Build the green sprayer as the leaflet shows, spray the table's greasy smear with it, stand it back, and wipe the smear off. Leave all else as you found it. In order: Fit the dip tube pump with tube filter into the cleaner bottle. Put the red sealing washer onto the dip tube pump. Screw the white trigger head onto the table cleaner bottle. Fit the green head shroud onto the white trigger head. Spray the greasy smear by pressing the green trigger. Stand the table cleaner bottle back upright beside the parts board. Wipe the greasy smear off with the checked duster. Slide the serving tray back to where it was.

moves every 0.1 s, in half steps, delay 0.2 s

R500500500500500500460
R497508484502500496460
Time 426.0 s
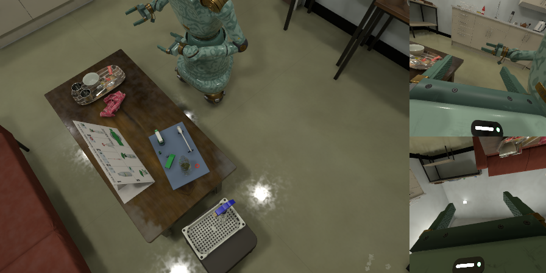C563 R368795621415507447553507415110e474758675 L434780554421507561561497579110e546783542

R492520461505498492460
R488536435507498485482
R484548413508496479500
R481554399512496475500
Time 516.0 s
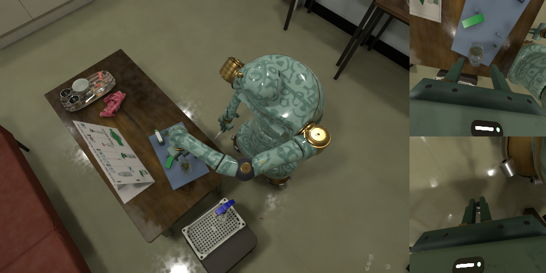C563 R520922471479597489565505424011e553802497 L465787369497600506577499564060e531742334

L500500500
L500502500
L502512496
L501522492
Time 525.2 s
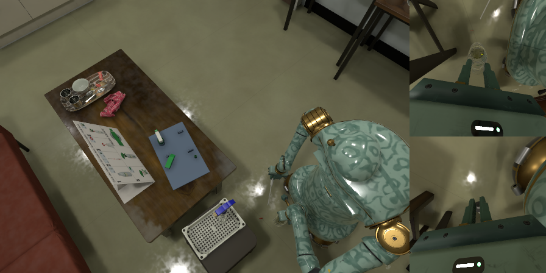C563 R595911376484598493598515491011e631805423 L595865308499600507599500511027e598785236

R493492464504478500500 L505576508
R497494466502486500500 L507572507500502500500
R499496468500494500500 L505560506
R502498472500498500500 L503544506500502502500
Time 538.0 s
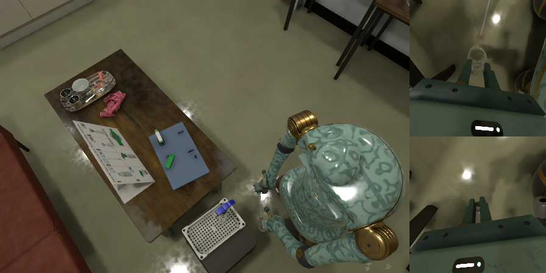C563 R576938362486599493597515517011e599818392 L582920308498599515600500508027e599809258

R502502496
R502502496
R500502496
R499502494
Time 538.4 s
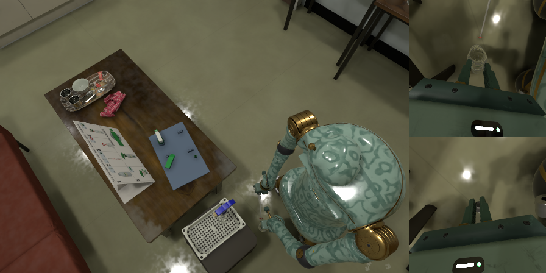C563 R576939361486599493597515517011e598818390 L582920308498599515600500508027e599809258

hold
R502502496
hold
hold
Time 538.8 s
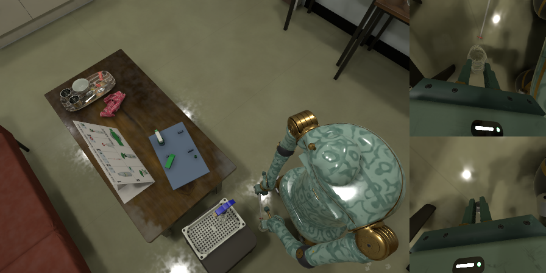C563 R576939360486599493597515517011e598818389 L582920308498599515600500508027e599809258

hold
L502500502
R500500498 L502500504
R500502496 L501500506
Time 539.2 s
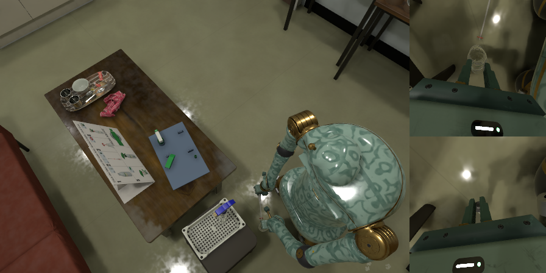C563 R576940359486599493597515517011e598819388 L582920308498599515600500508027e599809258

R499502494
L500500504
R500500496 L500500504
R500502496 L501498506
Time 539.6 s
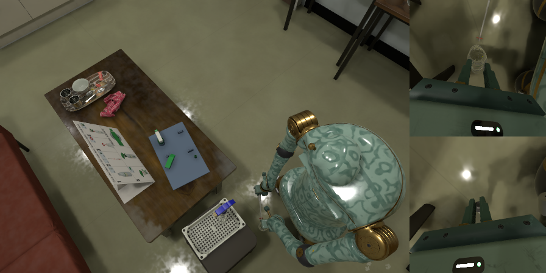C563 R576940358486599493597515517011e597819386 L582920309498599515600500508027e599809259

L501498506
R502500498 L500500504
L500500504
hold
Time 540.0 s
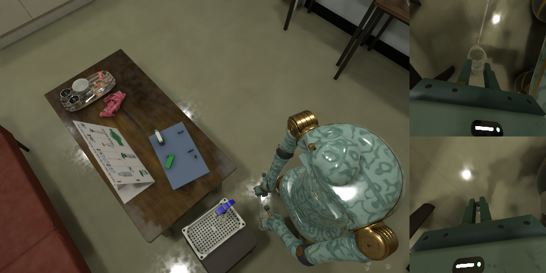C563 R576941358486599493597515517011e597819385 L582921310498599515600500508027e599809260

hold
hold
L500498500500500500508
L498498502
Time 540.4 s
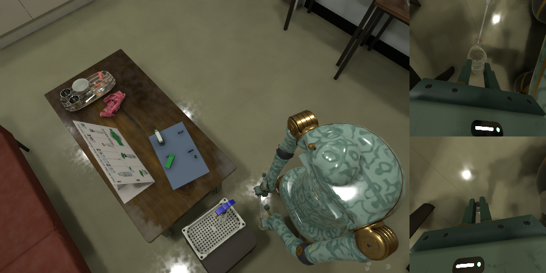C563 R576941358486599493597515517011e597819385 L582921311498599515600500508027e600809261

L498498504
L499498506
L499500506
L501498508
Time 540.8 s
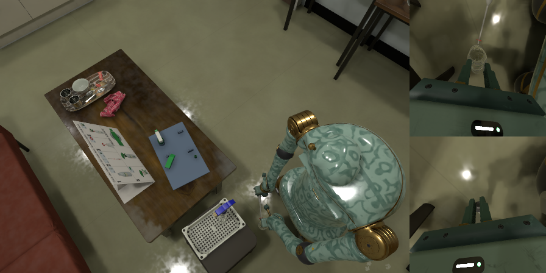C563 R576941358486599493597515517011e597819385 L582921311499599515600500508028e600809261

L501498508
L501498506
L501498506
L501498506
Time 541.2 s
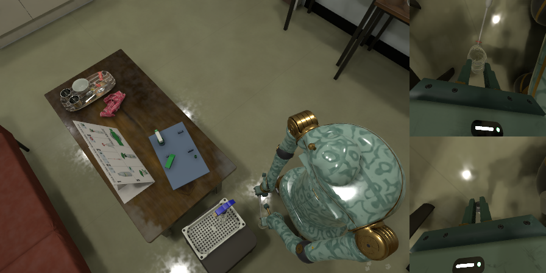C563 R576941358486599493597515517011e597819385 L582921312499599515600500508028e600809263

L498498504
L498498504
hold
L500498504
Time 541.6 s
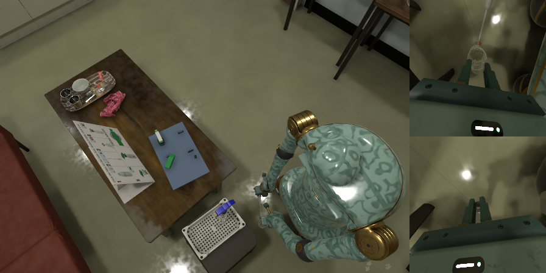C563 R576941358486599493597515517011e597819385 L582921313499599515600500508028e600809264

hold
hold
hold
hold
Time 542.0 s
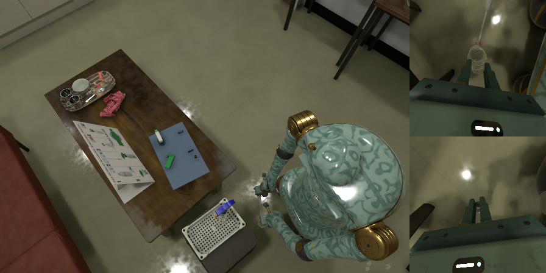C563 R576941358486599493597515517011e597819385 L582921314499599515600500508028e600809264

R500498498 L500498502
hold
R500498498 L500498502
R500498496 L500498502
